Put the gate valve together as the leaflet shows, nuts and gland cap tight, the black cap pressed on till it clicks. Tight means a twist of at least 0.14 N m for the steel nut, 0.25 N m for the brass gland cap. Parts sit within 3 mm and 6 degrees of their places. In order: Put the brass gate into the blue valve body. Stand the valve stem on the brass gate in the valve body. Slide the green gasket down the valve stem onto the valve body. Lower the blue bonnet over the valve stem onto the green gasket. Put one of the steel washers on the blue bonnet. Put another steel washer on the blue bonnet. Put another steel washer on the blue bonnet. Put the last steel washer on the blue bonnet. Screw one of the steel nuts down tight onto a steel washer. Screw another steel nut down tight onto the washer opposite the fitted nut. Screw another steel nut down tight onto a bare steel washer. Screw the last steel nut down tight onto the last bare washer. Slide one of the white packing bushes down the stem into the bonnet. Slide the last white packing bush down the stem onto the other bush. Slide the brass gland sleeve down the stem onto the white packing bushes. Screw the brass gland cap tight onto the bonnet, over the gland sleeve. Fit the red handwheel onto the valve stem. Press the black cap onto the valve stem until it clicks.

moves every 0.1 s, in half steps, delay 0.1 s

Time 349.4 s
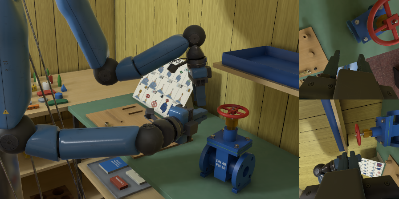C522 R543605483569500572500600500007e424598431 L545618532514599497509496401045e464592538

L407580556499490523500
L407580556500490525500
L407580556500490525500
L407580556498490523500
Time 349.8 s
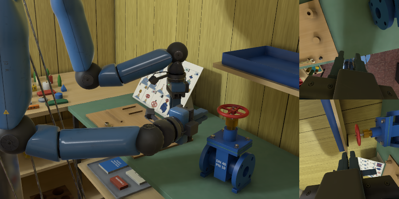C522 R543605483569500572500600500007e424598431 L524636545498600497517498402026e448597541

L407578556499490519500
L411576555499492513500
L413576555500492508500
L413572555501492506500
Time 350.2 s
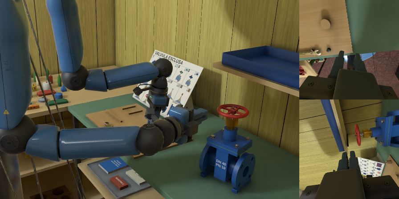C522 R543605483569500572500600500007e424598431 L502656559484598494525499403026e433598540

L421562548501494504500
L436550541501494504500
L454536532
L470524522500498502500
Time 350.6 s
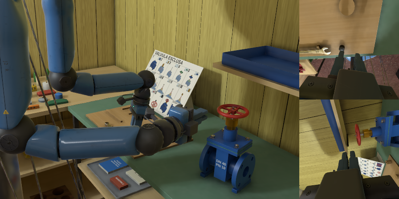C522 R543605483569500572500600500007e424598431 L487668568481598493530499405026e427598538

L484512512
hold
L498500500
hold
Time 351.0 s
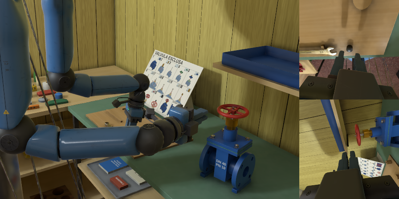C522 R543605483569500572500600500007e424598431 L482671571480598493531499405026e426598536

hold
L500506500501500498500
L500518500
L500526500501500498500
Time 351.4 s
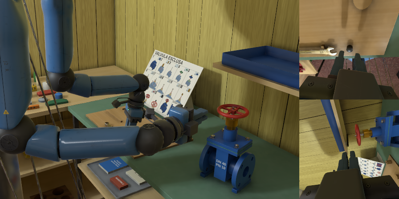C522 R543605483569500572500600500007e424598431 L482672571481598494531500405026e425598536

L500526500
L500522500
L500518500500500500486
L500512500
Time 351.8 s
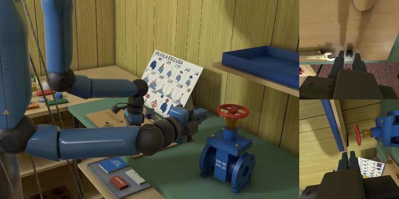C522 R543605483569500572500600500007e424598431 L482678571482598494531500405026e426598537

hold
hold
L500500500
L500500500500500500493
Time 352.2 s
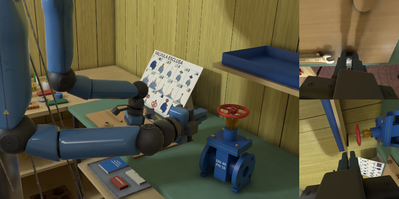C522 R543605483569500572500600500007e424598431 L482679571482598494531500405017e426598537

hold
L501486498499500502500
L503462495497502505500
L521438486499508502500
L547420472501518498500
